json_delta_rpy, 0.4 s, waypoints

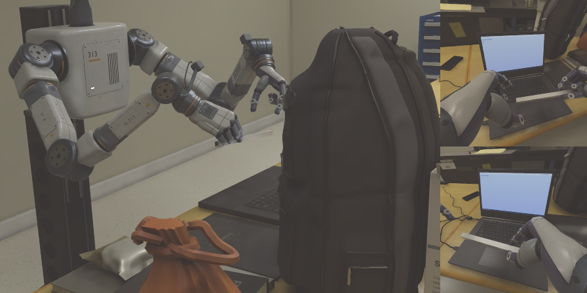R 658 -80 924, 7 62 -78, 99 -10 1, 3, tips 15 31 124, 17 54 125, 6 44 64, -10 41 57, -21 40 52. L 650 89 968, 0 -63 -78, -100 0 0, 39, tips 16 -9 125, 15 -84 125, 6 -43 73, -10 -41 64, -21 -39 59. Base. Camera 1552 -1428 1343, -55 79 -26, 82 57 -3

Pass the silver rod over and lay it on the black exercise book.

{"right": {"position": {"x": 1.3, "y": -102.2, "z": -3.3}, "rotation": {"roll": 1.0, "pitch": -0.1, "yaw": -16.5}, "grip": 0.00, "thumb": {"thumb_x": 1.0, "thumb_y": 10.3, "thumb_z": -2.9}, "index": {"index_x": 1.5, "index_y": -9.4, "index_z": -3.7}, "middle": {"middle_x": 0.0, "middle_y": 0.4, "middle_z": -1.2}, "ring": {"ring_x": 0.0, "ring_y": 0.6, "ring_z": -0.6}, "little": {"little_x": 0.3, "little_y": 0.1, "little_z": -0.6}}, "left": {"position": {"x": -16.9, "y": 62.9, "z": 15.5}, "rotation": {"roll": -1.3, "pitch": 0.2, "yaw": -0.2}, "thumb": {"thumb_x": 0.1, "thumb_y": 0.2, "thumb_z": -0.7}, "index": {"index_x": 0.5, "index_y": -0.7, "index_z": -0.4}, "middle": {"middle_x": 0.0, "middle_y": 0.1, "middle_z": 0.3}, "ring": {"ring_x": 0.0, "ring_y": 1.0, "ring_z": 1.4}, "little": {"little_x": 0.2, "little_y": -0.1, "little_z": 0.7}}, "base": {"forward": 0.0, "left": -0.2, "turn_left": 0.0}}
